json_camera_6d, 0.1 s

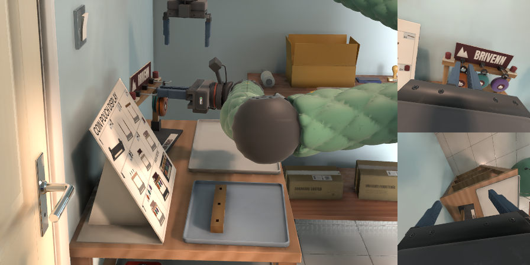R -34 -269 1957, -1 95 33, 98 8 -18, 110. L -87 -101 1646, -98 -8 19, 21 -31 93, 17. Camera 611, 1 -95 -33
{"right": {"position": [-0.034, -0.269, 1.957], "rotation": [0.196, -0.318, 0.928, 0.980, 0.077, -0.181], "gripper": 0.110}, "left": {"position": [-0.087, -0.101, 1.646], "rotation": [0.015, -0.946, -0.324, 0.208, -0.314, 0.926], "gripper": 0.017}}

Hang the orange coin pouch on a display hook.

{"right": {"position": [-0.034, -0.269, 1.957], "rotation": [0.196, -0.319, 0.927, 0.981, 0.076, -0.181], "gripper": 0.110}, "left": {"position": [-0.092, -0.101, 1.647], "rotation": [0.023, -0.946, -0.323, 0.208, -0.312, 0.927], "gripper": 0.012}}
